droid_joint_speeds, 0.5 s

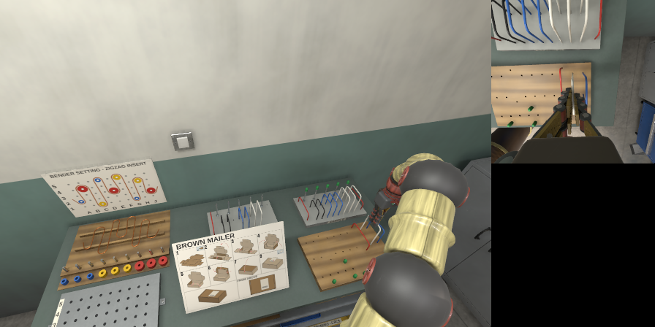R joints 50 42 26 64 0 48 -49, 493 -542 1018, 0 0 -100, -1 -100 0, 3. Torso joints 399. Base. Camera 59 162 1898, 72 -19 -67, -25 -97 0

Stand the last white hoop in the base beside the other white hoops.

[0.00, -0.20, -0.09, 0.05, 0.00, 0.24, 0.00, 1.00, 0.000, 0.000, 0.000, 0.000]
